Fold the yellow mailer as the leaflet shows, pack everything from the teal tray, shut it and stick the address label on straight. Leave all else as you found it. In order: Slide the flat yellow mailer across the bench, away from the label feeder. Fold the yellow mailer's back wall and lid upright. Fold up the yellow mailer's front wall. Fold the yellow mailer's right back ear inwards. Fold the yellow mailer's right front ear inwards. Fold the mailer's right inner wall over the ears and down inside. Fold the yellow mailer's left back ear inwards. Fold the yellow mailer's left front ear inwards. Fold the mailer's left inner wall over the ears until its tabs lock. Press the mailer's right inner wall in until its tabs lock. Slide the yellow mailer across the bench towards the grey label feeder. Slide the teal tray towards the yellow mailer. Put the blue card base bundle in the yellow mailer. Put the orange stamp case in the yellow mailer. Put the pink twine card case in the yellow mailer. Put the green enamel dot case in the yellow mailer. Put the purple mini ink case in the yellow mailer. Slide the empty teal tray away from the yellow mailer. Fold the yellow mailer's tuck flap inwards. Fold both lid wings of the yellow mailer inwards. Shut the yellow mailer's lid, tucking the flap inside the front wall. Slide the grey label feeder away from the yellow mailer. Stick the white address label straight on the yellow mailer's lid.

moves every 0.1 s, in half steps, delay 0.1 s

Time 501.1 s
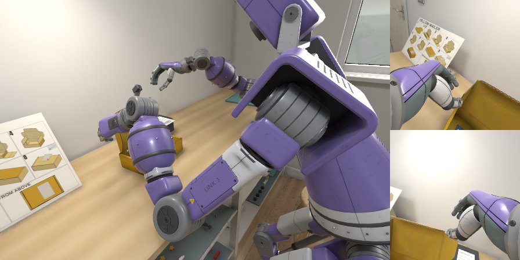C527 R458556477444579475423461551034t515522624i521571625m504572625r488572622e566571487 L427582411481566572596496528029t515475624i521431626m504431625r488430622e488597332

R490556576463484500500
R480574548457484495500
R472584525453484489500
R470584514450484485500
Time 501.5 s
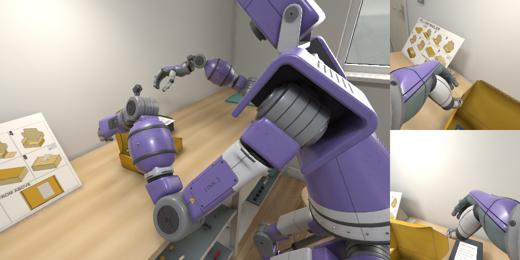C527 R456568490451569447416478549034t515522624i521571625m504572625r488572622e564573485 L427582411481566572596496528029t515475624i521431626m504431625r488430622e488597332

R471582507451484483500
R474578504453486482500
R484550502472492488500
R494520499489498495500
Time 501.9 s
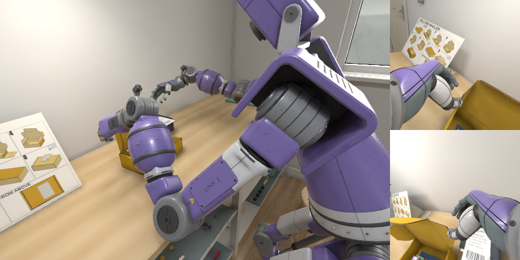C527 R451582490464552423410502543034t515522624i521571625m504572625r488572622e553573480 L427582412481567572596496528029t515475624i521431626m504431625r488430622e488597332

hold
hold
hold
hold
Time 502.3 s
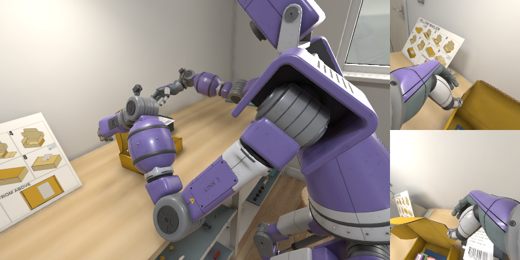C527 R450585490466549420409506542034t515522624i521571625m504572625r488572622e551572479 L427582411481566572596496528029t515475624i521431626m504431625r488430622e488597332

hold
R501502503
hold
R500500500
hold
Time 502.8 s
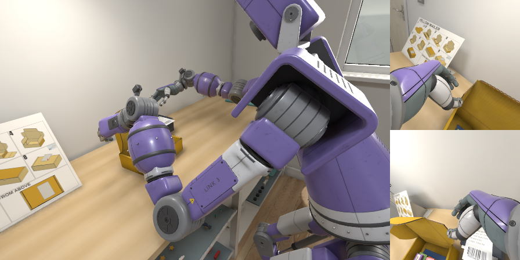C527 R450585490466549420410506542034t515522624i521571625m504572625r488572622e551572479 L427582411481566572596496528029t515475624i521431626m504431625r488430622e488597332

hold
R506508485501516494500 L493508517496504494500
R513514469498528488500 L486516529494508489500
R510518461497524492500 L488520534495506491500
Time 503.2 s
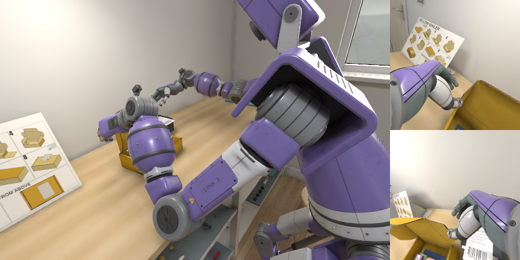C527 R450585489464550422411507546034t515523624i521571625m504572625r488572622e553574480 L427583412483567572596495527029t515475624i521431626m504431625r488430622e487597333

R498516464499512497500 L493522527
R487518469 L494524524
R485516474 L496522520
R490512483 L498514514
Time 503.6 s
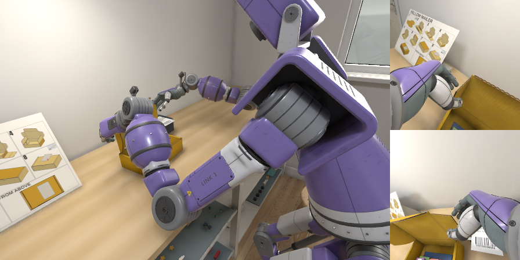C527 R450589482456551426418511556034t515522624i521571625m504572625r488572622e560580480 L425587419487570571597492525029t515475624i521431626m504431625r488430622e487596337

hold
hold
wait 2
Rt500502500i500498500m500498500r500497500 Lt500497500i500503500m500502500r500503500
Rt500504500i500495500m500496500r500494500 Lt500495500i500506500m500505500r500506500
